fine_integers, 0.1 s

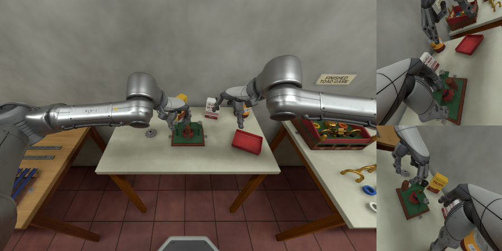R 540 -146 968, 1 0 -100, 82 58 0, 104, tips 9 -10 133, 26 112 135, 7 113 135, -11 43 71. L 546 37 917, 1 0 -100, -67 74 -1, 41, tips 14 -21 134, 25 -75 134, 7 -81 136, -11 -44 71. Base. Head 0 46. Camera 133 1 1341, 69 0 -72, 0 -100 0
53960,-14628,96816,14438,27830,36,10370,874,-1014,13300,2586,11223,13493,650,11275,13531,-1077,4307,7096,54619,3654,91719,-11230,29240,-101,4061,1370,-2097,13415,2460,-7461,13442,653,-8095,13560,-1068,-4352,7105,0,0,0,-7,8009

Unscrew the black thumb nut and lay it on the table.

54227,-14834,96620,14450,27850,25,10370,876,-994,13308,2589,11223,13493,654,11266,13535,-1079,4307,7089,56956,348,91603,-10822,29462,-72,4266,1414,-2108,13419,2575,-7980,13567,657,-8094,13564,-1068,-4375,7077,0,0,0,-5,8009
